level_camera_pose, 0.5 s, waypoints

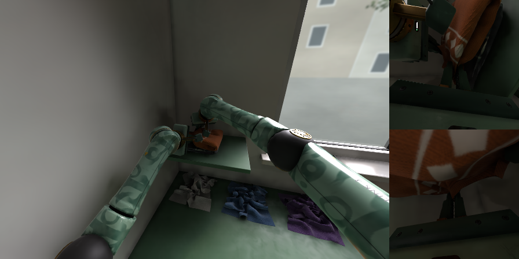R 22 249 657, -21 67 72, -96 0 -28, 5. L -21 265 547, 34 37 86, -12 93 -35, 9. Base. Head -12 22. Camera 1394, 0 38 93, 100 0 0
R506562414479567572404500472005 L495566387534537586488593465009 B500500500 E500500

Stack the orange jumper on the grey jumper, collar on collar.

R504567414479567572404499472000 L493570387534538586488592464005 E500501
